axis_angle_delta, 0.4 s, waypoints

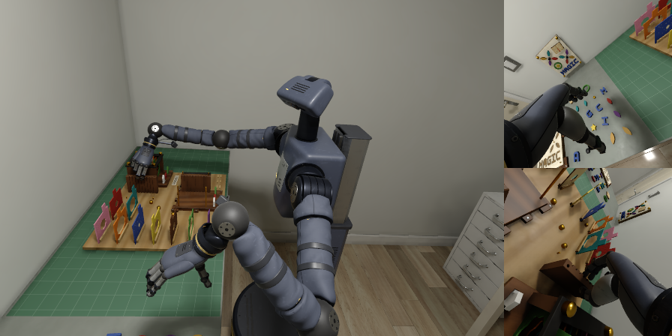R 722 -255 111, 36 -4 -93, 1 100 -4, 20, tips 16 31 123, 23 65 125, 6 67 124, -10 40 65, -21 39 59. L 407 455 246, 0 0 -100, -100 0 0, 96, tips 15 12 123, 21 -106 124, 4 -106 125, -13 -107 122, -28 -104 102. Base. Camera 306 902 784, -7 -88 -46, -100 4 7

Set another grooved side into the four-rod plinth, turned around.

right position: 0.0 -0.1 -0.8; rotation: 0.34 -0.67 -0.67 0.1; gripper: 1.9; thumb: 0.0 -0.4 0.1; index: 0.0 0.1 0.1; middle: 0.0 -0.5 0.1; ring: 0.0 0.0 0.1; little: 0.0 0.0 0.1
left position: 0.0 0.0 0.0
base: 0.0 0.0 0.0
